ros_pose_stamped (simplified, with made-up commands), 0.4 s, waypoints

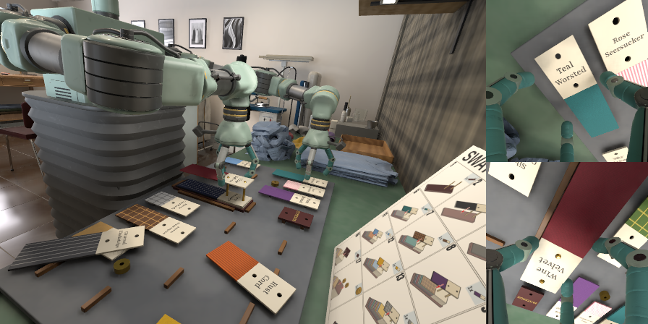R 433 25 87, 0 0 -100, -1 100 0, 74, tips 0 -48 146, 38 22 146, -37 22 146. L 605 296 53, 0 0 -100, 0 -100 0, 92, tips 0 55 147, 47 -27 146, -47 -27 147. Base. Camera 693 -482 330, -39 86 -34, 90 44 8
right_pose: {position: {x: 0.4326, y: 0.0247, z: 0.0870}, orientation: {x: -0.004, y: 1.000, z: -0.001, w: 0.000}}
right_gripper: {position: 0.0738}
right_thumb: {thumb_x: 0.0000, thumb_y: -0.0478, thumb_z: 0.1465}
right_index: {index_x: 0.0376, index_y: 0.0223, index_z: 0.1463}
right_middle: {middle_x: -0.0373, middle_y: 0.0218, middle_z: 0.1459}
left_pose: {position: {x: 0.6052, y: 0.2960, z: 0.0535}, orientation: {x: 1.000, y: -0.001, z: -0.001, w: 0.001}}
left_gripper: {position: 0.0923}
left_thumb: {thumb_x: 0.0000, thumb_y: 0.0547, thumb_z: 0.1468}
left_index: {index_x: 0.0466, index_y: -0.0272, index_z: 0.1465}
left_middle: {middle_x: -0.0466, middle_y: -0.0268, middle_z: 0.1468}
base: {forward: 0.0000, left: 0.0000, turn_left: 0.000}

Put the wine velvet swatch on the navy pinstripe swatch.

right_pose: {position: {x: 0.4328, y: 0.0241, z: 0.0831}, orientation: {x: -0.004, y: 1.000, z: -0.001, w: 0.000}}
right_gripper: {position: 0.0591}
right_thumb: {thumb_x: 0.0000, thumb_y: -0.0402, thumb_z: 0.1457}
right_index: {index_x: 0.0366, index_y: 0.0173, index_z: 0.1458}
right_middle: {middle_x: -0.0373, middle_y: 0.0188, middle_z: 0.1459}
left_gripper: {position: 0.0929}
left_thumb: {thumb_x: 0.0000, thumb_y: 0.0556, thumb_z: 0.1468}
left_index: {index_x: 0.0468, index_y: -0.0277, index_z: 0.1464}
left_middle: {middle_x: -0.0470, middle_y: -0.0275, middle_z: 0.1467}
base: {forward: 0.0002, left: 0.0001, turn_left: 0.000}
